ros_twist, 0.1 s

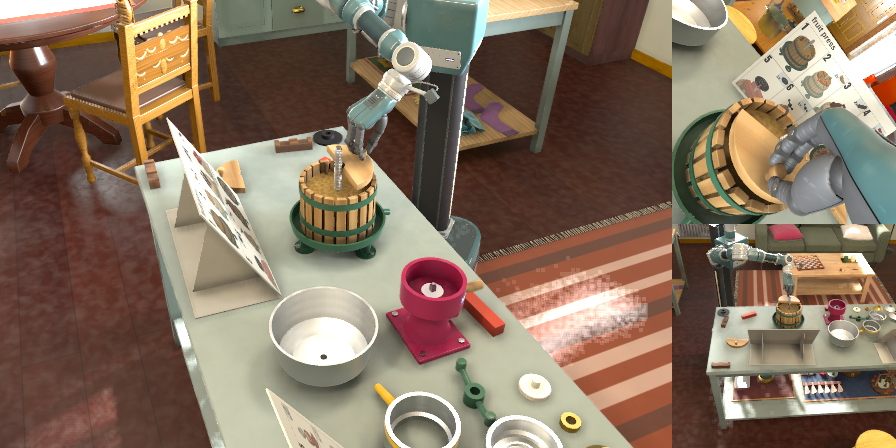R 643 -19 241, -3 -13 -99, 83 -55 5, 8, tips 15 35 124, 24 58 126, 6 58 125, -10 43 56, -22 42 51. Base. Camera 1844 407 980, -74 -30 -60, -39 92 1

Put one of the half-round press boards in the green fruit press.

twist: {linear: {x: 0.008, y: -0.010, z: -0.027}, angular: {x: -0.09, y: -0.08, z: 0.08}}
gripper: {position: 0.000}
thumb: {thumb_x: 0.000, thumb_y: 0.000, thumb_z: 0.000}
index: {index_x: 0.000, index_y: 0.000, index_z: 0.000}
middle: {middle_x: 0.000, middle_y: 0.000, middle_z: 0.000}
ring: {ring_x: 0.000, ring_y: 0.000, ring_z: 0.000}
little: {little_x: 0.000, little_y: 0.000, little_z: 0.000}
cmd_vel: {linear: {x: 0.000, y: 0.000}, angular: {z: 0.00}}
